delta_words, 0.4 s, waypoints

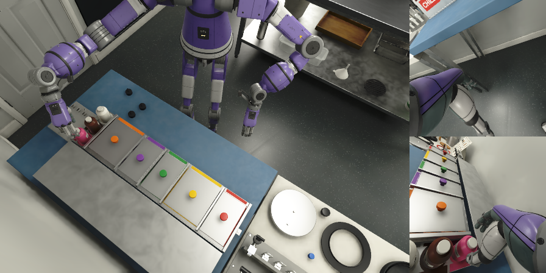R -503 882 475, 0 100 -2, 34 -2 -94, 58, tips 15 10 125, 24 83 125, 6 83 125, -10 40 66. L 258 1144 655, 4 97 24, 16 -25 96, 96, tips 15 12 123, 21 -106 124, 4 -106 125, -13 -107 122. Base. Camera 1894, 3 89 45, 100 -3 0

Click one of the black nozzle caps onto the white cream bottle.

R up 6 tipaway 0 open 1t500498500i498504501m500494498r500500500 L right 0 B500500500
